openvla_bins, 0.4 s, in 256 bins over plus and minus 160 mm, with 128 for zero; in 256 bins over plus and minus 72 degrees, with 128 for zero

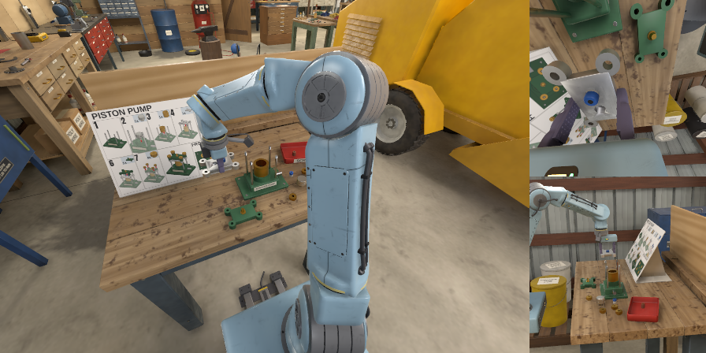R -134 -27 627, 1 72 69, 38 64 -67, 55. Base. Camera 573, 0 -73 -69

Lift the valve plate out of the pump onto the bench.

109 183 168 128 128 128 149 128 128 128
